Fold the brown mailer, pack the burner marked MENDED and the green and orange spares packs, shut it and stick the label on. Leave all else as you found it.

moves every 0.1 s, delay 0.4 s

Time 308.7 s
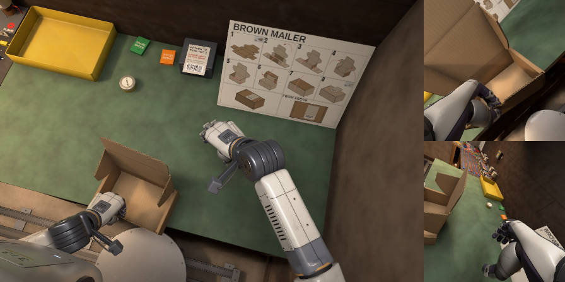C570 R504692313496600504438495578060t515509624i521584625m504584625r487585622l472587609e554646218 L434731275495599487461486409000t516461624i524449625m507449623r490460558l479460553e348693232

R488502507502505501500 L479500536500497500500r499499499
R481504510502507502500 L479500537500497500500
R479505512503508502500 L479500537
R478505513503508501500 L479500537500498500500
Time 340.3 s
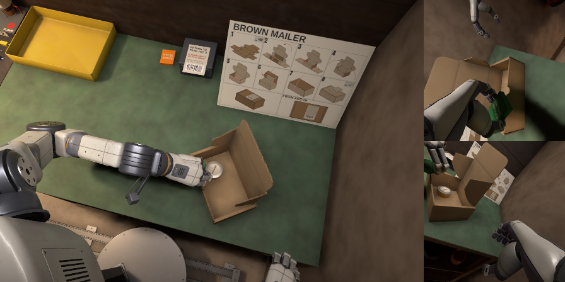C570 R541718238508598515547483586060t515509624i521584625m504584625r487585622l472587609e502691132 L490717302517591538409500541045t516483624i523422625m507424626r490457556l478459551e389704320

L530510503
L521518503
L512526502
L506532501
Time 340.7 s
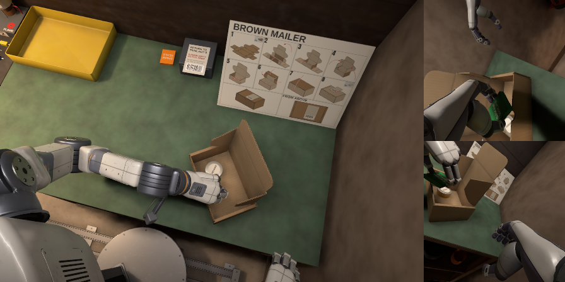C570 R541718238508598515547483586060t515509624i521584625m504584625r487585622l472587609e502691132 L501719293517591538409500541045t516483624i523422625m507424626r490457556l478459551e404710313

L503535501
L503535501
L502531501
L501522501
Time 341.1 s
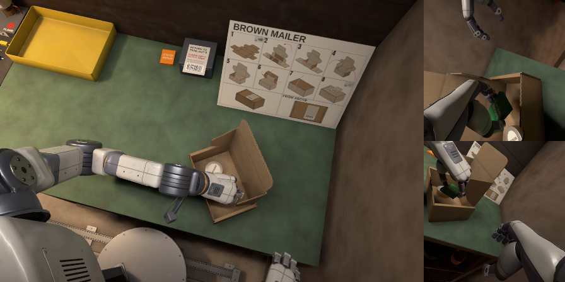C570 R541718238508598515547483586060t515509624i521584625m504584625r487585622l472587609e502691132 L511726294517591538409500541045t516483624i523422625m507424626r490457556l478459551e410711311

L500513500
hold
hold
hold
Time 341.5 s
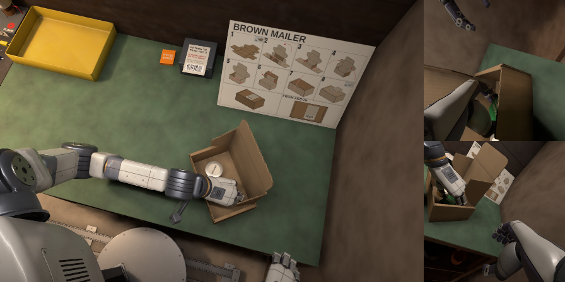C570 R541718238508598515547483586060t515509624i521584625m504584625r487585622l472587609e502691132 L512740295517591538409500541045t516483624i523422625m507424626r490457556l478459551e406712309

Lt500491499m500508498
Lt500496500i500501500m500503499
Lt500501500i500499500m500499500
Lt500503500i500497500m500497500
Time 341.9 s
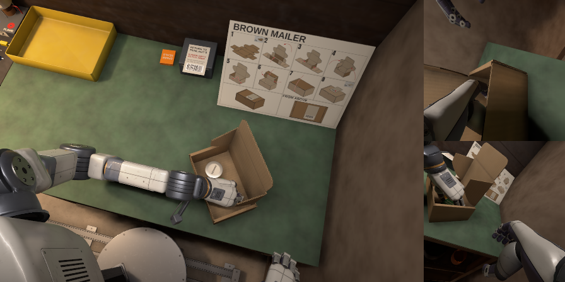C570 R541718238508598515547483586060t515509624i521584625m504584625r487585622l472587609e502691132 L513743295517591538409500541045t516483624i523423625m507424626r490457556l478459551e405712309

Lt500504500i500495500m500495500
L500501501t500505500i500493500m500492500r500502503l500500502
Li501492500m499495500r500503504l500501503
Lt499502500i501493500r500500505l501502506
Li501494500r500500503
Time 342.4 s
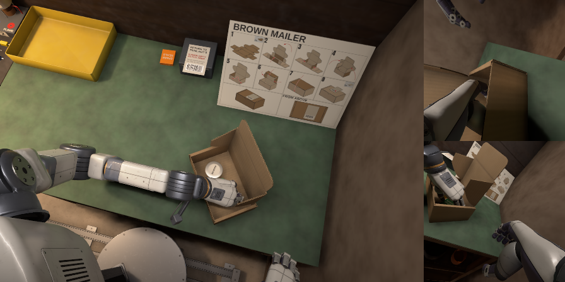C570 R541718238508598515547483586060t515509624i521584625m504584625r487585622l472587609e502691132 L512743295517591538409500541048t516486624i523422625m507423626r490457556l478459551e405712309

Li501496500r500500502l500500503
Li502497500r500500502l500500502
Lr500500502l500500502
Li501499500r500500502
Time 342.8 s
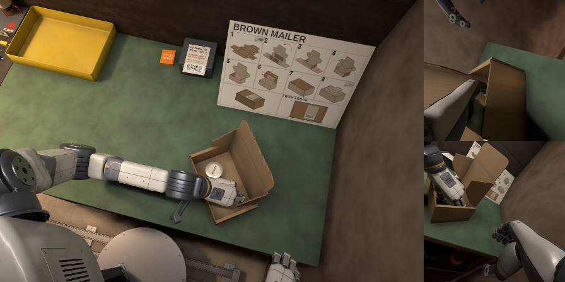C570 R541718238508598515547483586060t515509624i521584625m504584625r487585622l472587609e502691132 L512743295517591538409500541059t516490624i523416625m506416626r490459560l478460554e405712309

Li501500500r500500502
Lr500500502
L500500500i501501501
L499486500500499500500i500502501r500501501
L499468500r500501501
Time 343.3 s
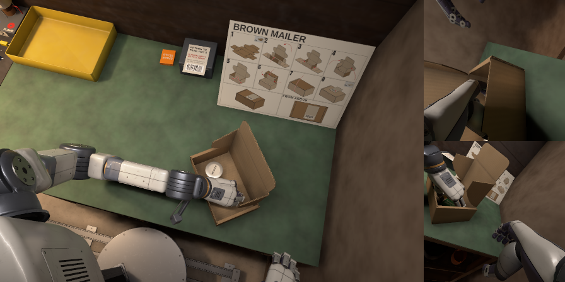C570 R541718238508598515547483586060t515509624i521584625m504584625r487585622l472587609e502691132 L512743295517591538409500541061t515490624i524413625m506416626r490459564l478461559e405712309

L499457500500498500500i499503500e512499500
L497455499
L489461498500498500500
L479470497
L468481499
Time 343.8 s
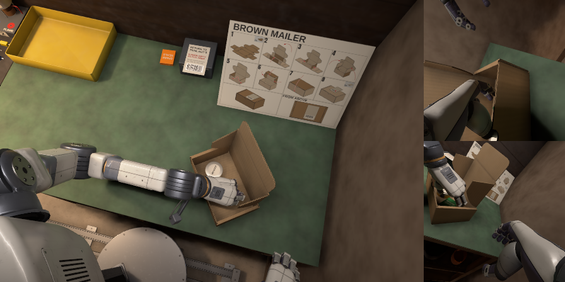C570 R541718238508598515547483586060t515509624i521584625m504584625r487585622l472587609e502691132 L512737295517591538408501540060t515490624i524414626m506416626r490460566l478461559e406711309

L460489503
L461494516500500501500
L466497530
L470499542499500501500
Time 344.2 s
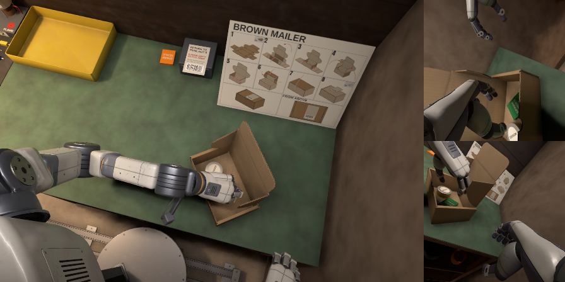C570 R541718238508598515547483586060t515509624i521584625m504584625r487585622l472587609e502691132 L507721294516591538407501538059t515490624i524416626m506416626r490460566l478461559e408711310

L472501546
L472500547499500501500e454464525
L472500546499500501500e457462521
L475500546499499501500
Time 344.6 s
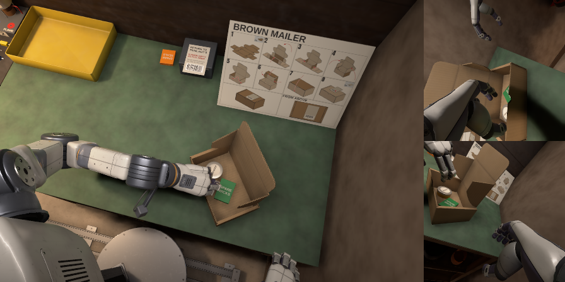C570 R541718238508598516547482586060t515509624i521584625m504584625r487585622l472587609e502691132 L491717300516591538407500538059t515490624i524416626m506416626r490460566l478461559e392706317

L478500548499498501500
L483502551498497501500
L488504552498496500500
L491504553498496500500e491481507
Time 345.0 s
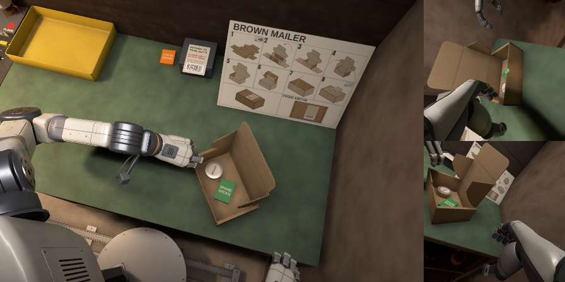C570 R541718238508598515547483586060t515509624i521584625m504584625r487585622l472587609e502691132 L479717319515592537407500538059t515490624i524416626m506416626r490460566l478461559e372691328

L491504553498496501500e496486507
L491504553498496501500
L492505553498495501500
L492505554498495501500
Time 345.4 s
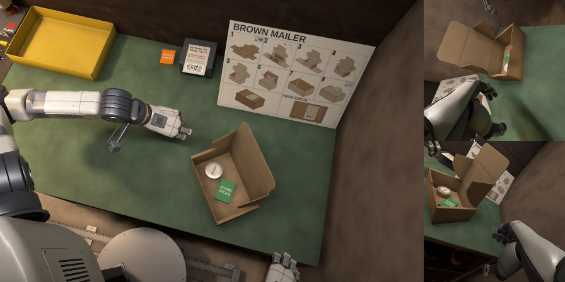C570 R541718238508598515547483586060t515509624i521584625m504584625r487585622l472587609e502691132 L471718340513593534406501534059t515490624i524416626m506416626r490460566l478461559e361676334

L492504554498496501500
L491504553498496501500
L491504553498495501500
L491505553498495501500
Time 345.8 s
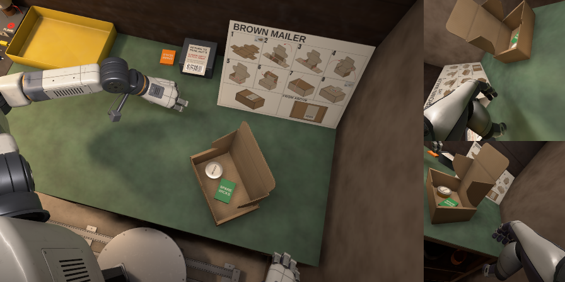C570 R541718238508598515547483586060t515509624i521584625m504584625r487585622l472587609e502691132 L467720362510594532404501529059t515490624i524416626m506416626r490460566l478461559e361670337

L491505553498496501500
L492505553498496501500
L492504553498496501500
L491504553498495501500
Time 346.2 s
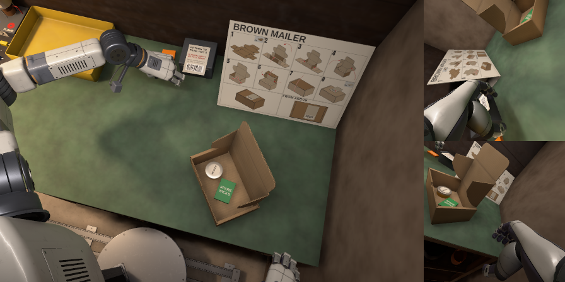C570 R541718238508598515547483586060t515509624i521584625m504584625r487585622l472587609e502691132 L463722385507596529403501522059t515490624i524416626m506416626r490460566l478461559e365667342

L491504552498495501500
L494503535
L498501514
hold
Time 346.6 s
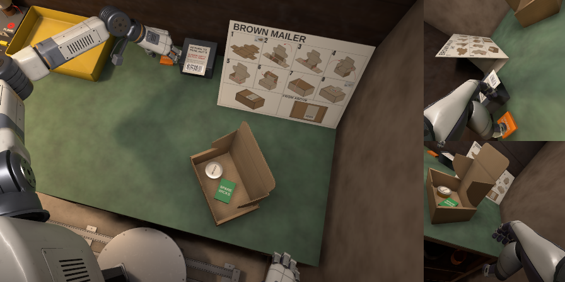C570 R541718238508598515547483586060t515509624i521584625m504584625r487585622l472587609e502691132 L459724408504597525401500517059t515490624i524416626m506416626r490460566l478461559e375668347

hold
L499505499t500504500i500496500m500496500
L499511500t500516500i500484500m500484500
L499515500t500520499i500481499m500480500
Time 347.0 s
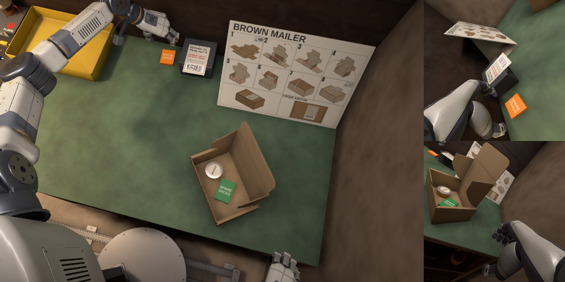C570 R541718238508598515547483587060t515509624i521584625m504584625r487585622l472587609e502691132 L456725423503597523401500512059t515490624i524416626m506416626r490460566l478461559e386669351

L498514500
L497513499i500494499m500493499
L498512499
L499512499
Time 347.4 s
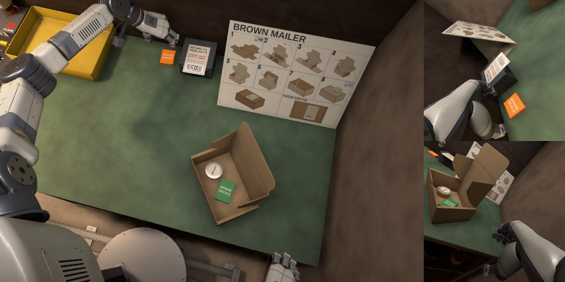C570 R541718238508598515547483586060t515509624i521584625m504584625r487585622l472587609e502691132 L456727422503597524401500512070t515495625i524410626m506411626r490460566l478461559e386670350

L499512500
L499511501
L499511500
L498511500
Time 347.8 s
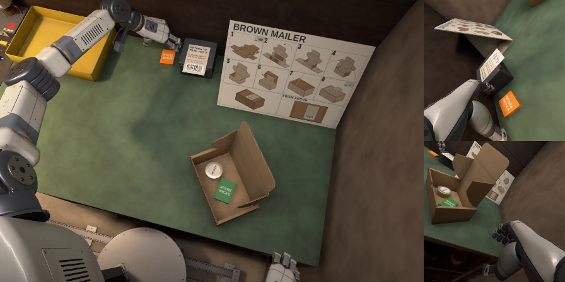C570 R541718238508598515547483586060t515509624i521584625m504584625r487585622l472587609e502691132 L455733422503597524401500512096t515511623i524396625m506396625r490460566l478461559e387673349

L498511500
L499511500
L500511500
L500511500
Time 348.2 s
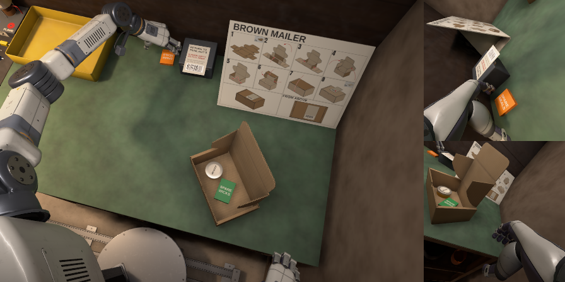C570 R541718238508598515547483586060t515509624i521584625m504584625r487585622l472587609e502691132 L455737422503597524401500512096t515511623i524396625m506395625r490460566l478461559e389675348

L500509500
L499506500
L500502500
hold
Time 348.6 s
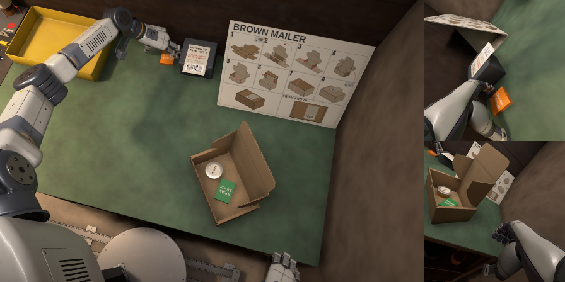C570 R541718238508598515547483586060t515509624i521584625m504584625r487585622l472587609e502691132 L454742422503597524401500512096t515511623i524396625m506395625r490460566l478461559e391677348

hold
Lt500492501i500506501m500505500
L500499500
Li500505500m500505500
Lt500496500i500504500m500505500
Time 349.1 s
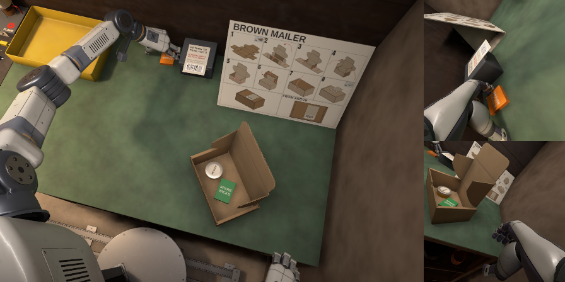C570 R541718238508598515547483586060t515509624i521584625m504584625r487585622l472587609e502691132 L454745422503597524401500512096t515511623i524396625m506395625r490460566l478461559e392678347

Lt500496500i500504500m500505500
Lt500496500i500505500m500505500
Lt500496500i500505500m500505500
Lt500495500i500505500m500505500
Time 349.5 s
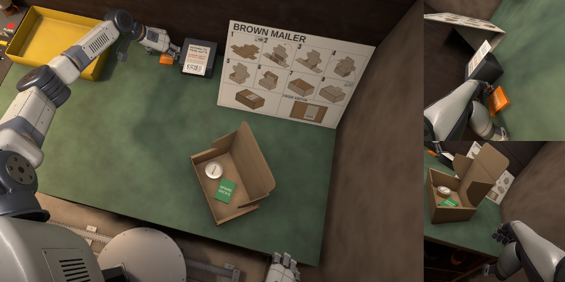C570 R541718238508598515547483586060t515509624i521584625m504584625r487585622l472587609e502691132 L454744422503597524401500512086t515503625i524402625m506401625r490460566l478461559e392678347

Li500505500m500505500
Lt500496500i500505500m500505500
Lt500496500i500505500m500505500
Lt500496500i500506500m500505500
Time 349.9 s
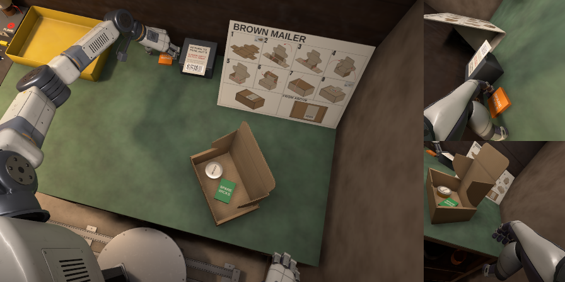C570 R541718238508598515547483586060t515509624i521584625m504584625r487585622l472587609e502691132 L454744422503597524401500512076t515498624i523407625m506407625r490460566l478461559e392678347

Lt500496500i500506500m500505500
Lt500496500i500506500m500505500
Lt500496500i500506500m500505500
Lt500496500i501506500m500505500
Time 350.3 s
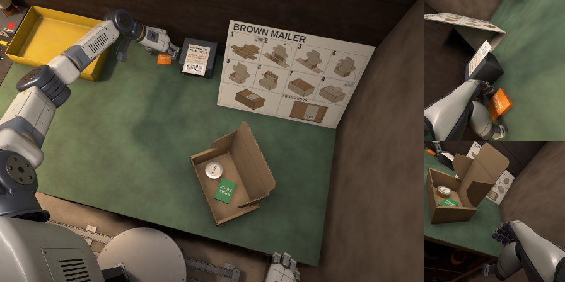C570 R541718238508598515547483586060t515509624i521584625m504584625r487585622l472587609e502691132 L454744422503597524401500512066t515493624i523411625m506413625r490460566l478461559e392678347

Lt500496500m500505500
Lt500496500i500505500m500505500
Lt500496500i500505500m500505500
Lt500501500i500505500m501500500
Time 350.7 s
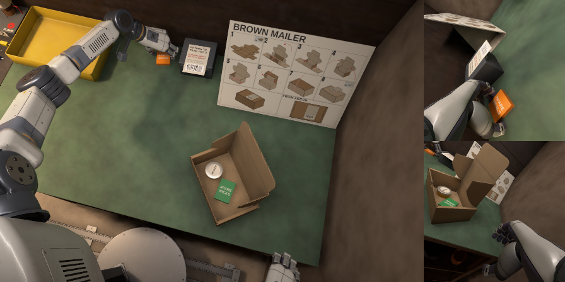C570 R541718238508598515547483586060t515509624i521584625m504584625r487585622l472587609e502691132 L454744422503597524401500512055t515489624i523417625m506419625r490460566l478461559e392678347

Li500505500
Lt500498500i500501500m500501500
Lt501492499i500502500m500504499r500500499l501500499
Lt501487499i500503500m500506499r500500497l501500497
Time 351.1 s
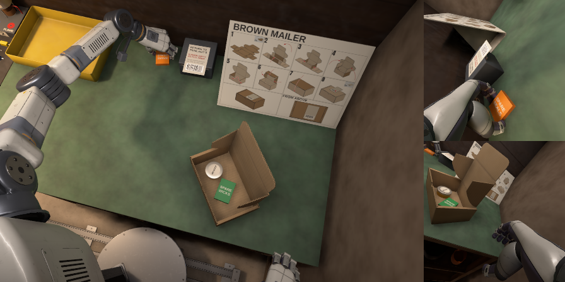C570 R541718238508598515547483586060t515509624i521584625m504584625r487585622l472587609e502691132 L454744422503597524401500512049t515486625i524420625m506424625r490460566l478461559e392678347

Lt501487499i500505500m500506499
Li499506500m500507499r500500497
Lt500489498i499507499m499508498r500500497l500500498
L499497499l500500498
L497481496500500500500r500500497l500499498
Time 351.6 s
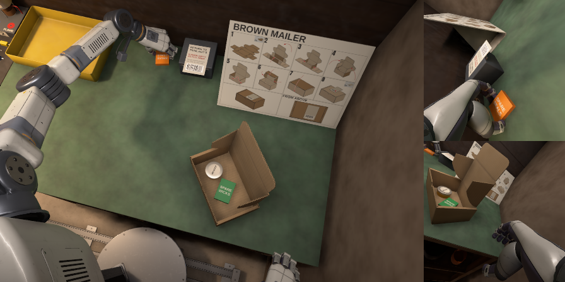C570 R541718238508598515547483586060t515509624i521584625m504584625r487585622l472587609e502691132 L454744422503597524401500512046t515484624i524421625m507424625r490460564l479460557e392678347

L496464491
L496458484t501487499i500505500m500506499r500499497l500499498
L498463476500501500500e465476500
L504473467500503500500
L508484458499504500500r500499498l500499498
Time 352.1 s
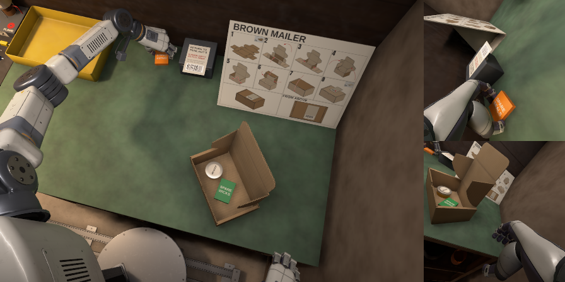C570 R541718238508598515547483587060t515509624i521584625m504584625r487585622l472587609e502691132 L453742421503597524401500512046t515485624i523423625m506425625r490460561l479460554e389677347

L511491451499504500500
L512493448500504500500
L512494445500505499500r499499499
L512495445499505499500
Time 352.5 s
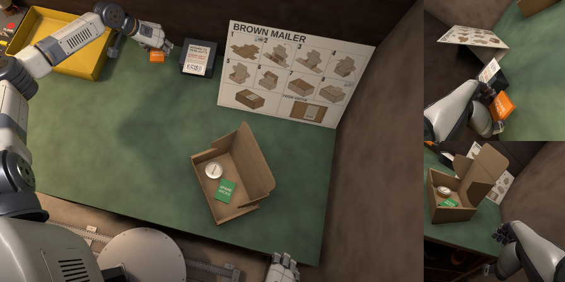C570 R541718238508598515547483586060t515509624i521584625m504584625r487585622l472587609e502691132 L453726411503597525401499514046t515484625i524422626m506425625r490459558l478459553e374667347

L512495446499505500500
L512495447499505500500
L512495446500505500500e494498497
L513495446500505500500
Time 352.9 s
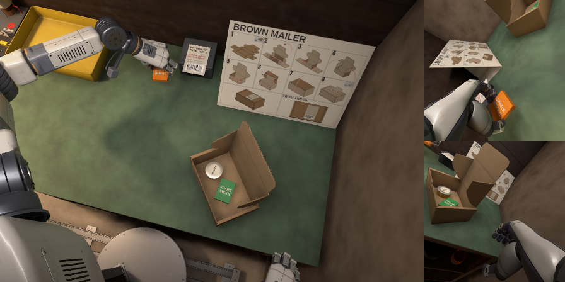C570 R541718238508598515547483586060t515509624i521584625m504584625r487585622l472587609e502691132 L458723390505597524402500520046t515484625i524422626m506425625r490458556l478458551e365665343

L513495446499505500500
L512495446499505500500
L512495446499505500500
L513495446500504500500
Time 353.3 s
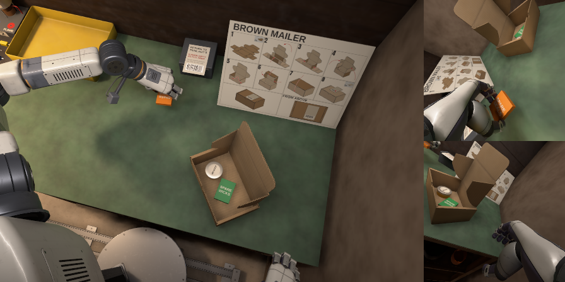C570 R541718238508598515547483587060t515509624i521584625m504584625r487585622l472587609e502691132 L464721367506597524404500527046t515484625i524422626m506425625r490458556l478458551e361665340

L515495449500504500500e516519500
L517496452
L520498455499502499500
L523500458
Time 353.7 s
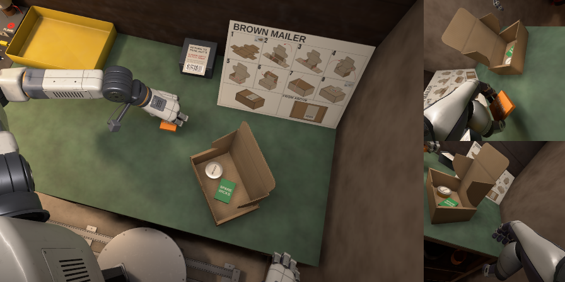C570 R541718238508598515547483586060t515509624i521584625m504584625r487585622l472587609e502691132 L469719344508597523406500534046t515484625i524422626m506425625r490458556l478458551e362666341

L524500459
L525500460
L525500461
L525501461e542535476
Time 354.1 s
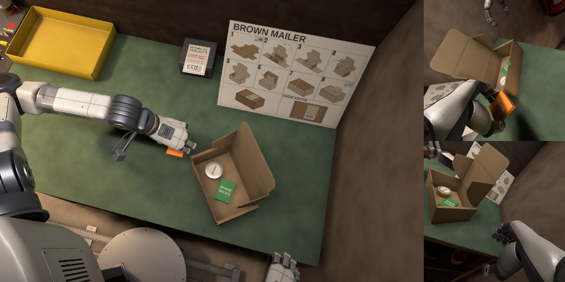C570 R541718238508598515547483587060t515509624i521584625m504584625r487585622l472587609e502691132 L477717323509597523407500537046t515484625i524422626m506425625r490458556l478458551e371676340

L525501463
L526502468
L529503481
L532506493
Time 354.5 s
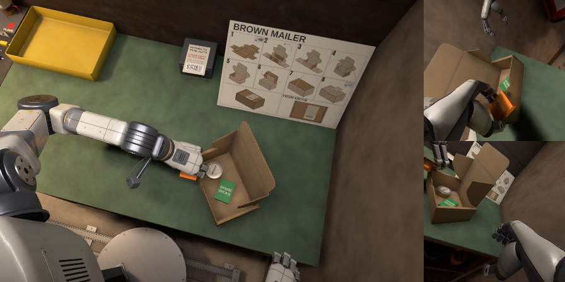C570 R541718238508598515547483587060t515509624i521584625m504584625r487585622l472587609e502691132 L488717306509597522407500538046t515484625i524422626m506425625r490458556l478458551e388693334

L532510501
L527516503
L518524502t500488498r500499500
L508532502
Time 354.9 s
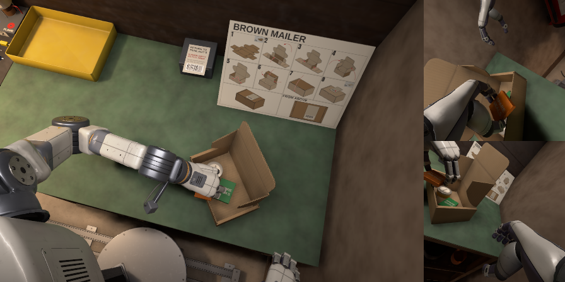C570 R541718238508598515547483586060t515509624i521584625m504584625r487585622l472587609e502691132 L499718294509597522407500538046t515484625i524422626m506425625r490458556l478458551e405703325

L504536502
L503534502
L502525501
L500515500
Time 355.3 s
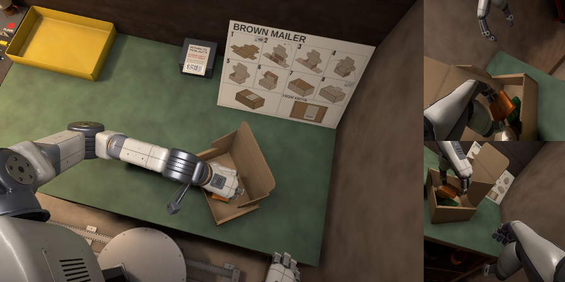C570 R541718238508598515547483587060t515509624i521584625m504584625r487585622l472587609e502691132 L511725294509597522407500538046t515484625i524422626m506425625r490458556l478458551e413705322

L500506500
hold
L500500500
hold
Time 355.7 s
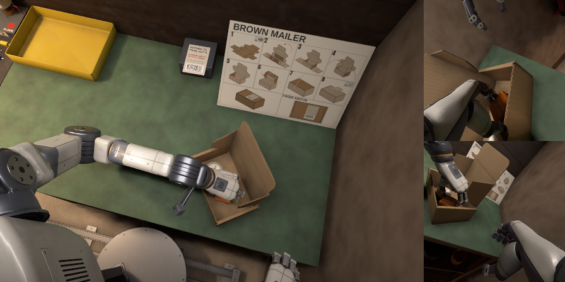C570 R541718238508598515547483586060t515509624i521584625m504584625r487585622l472587609e502691132 L512738295509597522407500538046t514484624i524422626m506425626r490457556l478458551e409706319

L500501500t501492499i500504499m500505499
Lt500498500i500501500m500501500
Lt500501500i500498500m500499500
Lt500503500i500496500m500496500
Lt500505500i500495500m500493500
